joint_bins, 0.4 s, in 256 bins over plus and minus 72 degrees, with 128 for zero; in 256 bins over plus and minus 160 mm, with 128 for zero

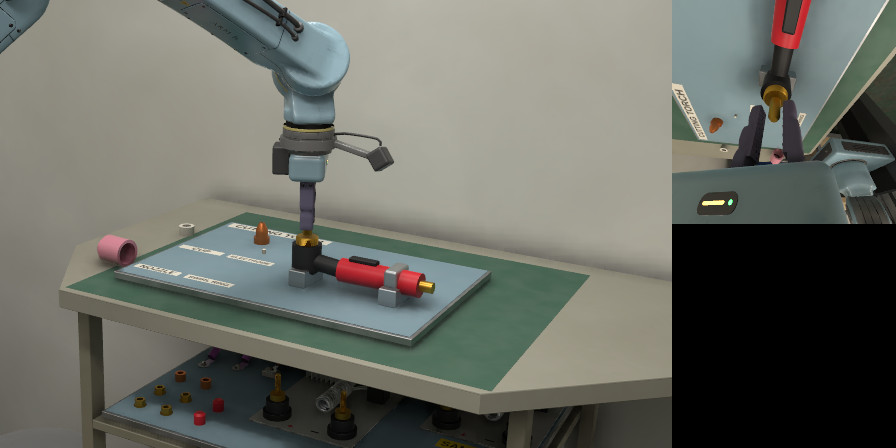R joints 62 40 27 86 -39 68 -163, 460 -407 100, 0 -1 -100, -91 -42 0, 22. Torso joints 492. Camera -591 -971 443, 86 43 -28, 45 -89 4

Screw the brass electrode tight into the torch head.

128 128 130 128 127 128 120 0 128
